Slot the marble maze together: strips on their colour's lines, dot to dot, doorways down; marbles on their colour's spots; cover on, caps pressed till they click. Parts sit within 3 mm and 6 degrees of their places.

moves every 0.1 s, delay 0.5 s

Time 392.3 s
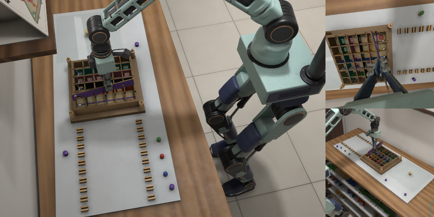C557 R451774459499600499529499404003e525657475

R500500500500500500500
hold
hold
hold
R499501500
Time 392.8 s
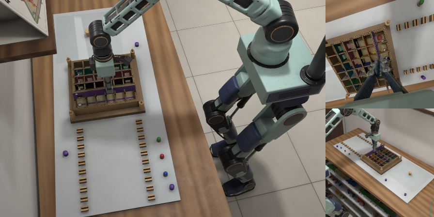C557 R452780460500600500517500402003e523659474

R499502499501501500500
R500503499501501501500
R500504500500500501500
R500504501
hold
R501502500
R502502500
R501503500500500499500
R500504500
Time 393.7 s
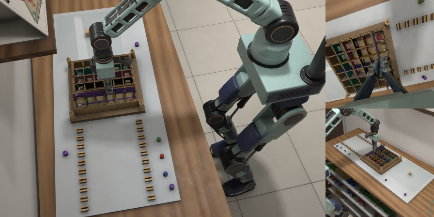C557 R451781460499600500517501401003e523660473

R499505500500500499500
R499504500
R500504500500500499500
R500505500
R500506500
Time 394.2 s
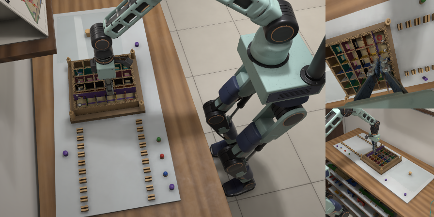C557 R452783460499600500517500401003e522660473

R500506500
R500506500
R500506500
R500505500
R500505500
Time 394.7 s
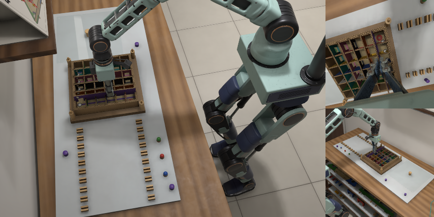C557 R451785460501600500517500401003e521663473

R500506500
R500506500
R500505500
R500504500
hold
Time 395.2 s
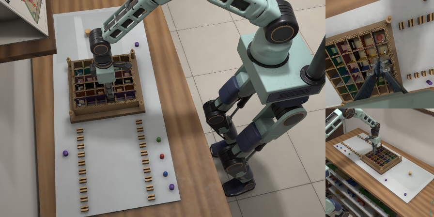C557 R452788460501600500517500401003e519664473

hold
R500500500
hold
hold
hold
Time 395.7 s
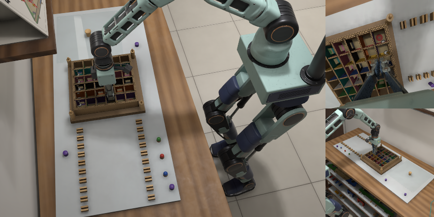C557 R452791460501600500517500401003e518666473

R500500500500500500510
hold
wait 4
R500495500
R500483500
R503474497500499500518
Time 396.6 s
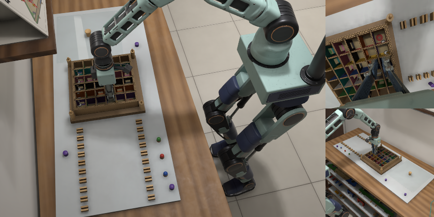C557 R452791460501600500517500401016e519666473

R510470489500497500500
R519475478500494500500
R528487466501491500500
R535497458501489499500
R537501456500488499500
R537500456500487500500
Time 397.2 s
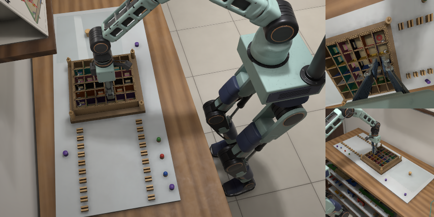C557 R452783459501600500518500402021e523659472

R536500458500488500500
R537500456500488500500
R537501457500488500500
R537500456499488499500
R538500457499488499500
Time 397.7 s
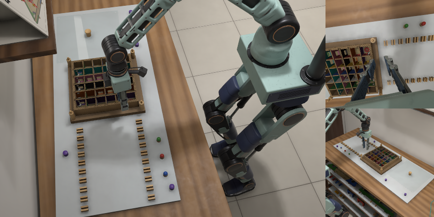C557 R467778441501600501534500406034e530651465

R534502460500489500500
R529508466500490500500
R522516475500493499500
R511524487
R504527495499499500500
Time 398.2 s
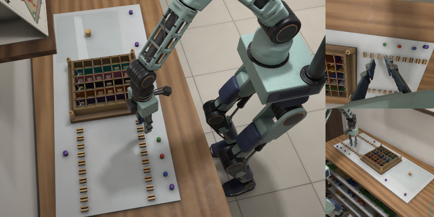C557 R488778417500600501555501417034e538646455

R501523499499499500500
R500515500
R499508500
hold
R500501501
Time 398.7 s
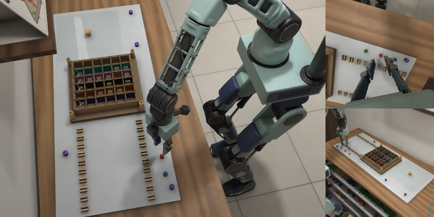C557 R501785402500600501567501426034e540649445

hold
R500500500
hold
R500502500
R501509500
